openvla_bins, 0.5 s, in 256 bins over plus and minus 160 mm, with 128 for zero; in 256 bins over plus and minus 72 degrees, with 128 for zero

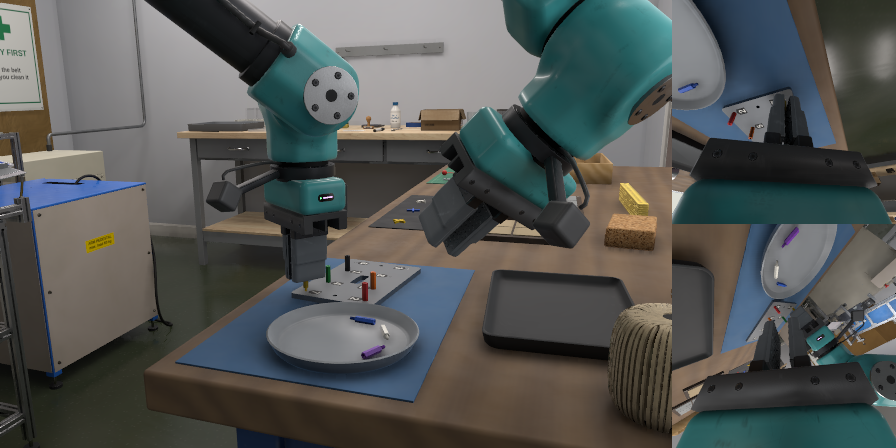R 97 4 519, -60 65 47, -79 -38 -48, 14. L -34 49 653, 1 98 22, -53 -18 83, 5. Camera 224, -2 -98 -22

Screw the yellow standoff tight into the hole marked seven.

128 128 128 128 128 128 37 128 128 128 128 110 124 34
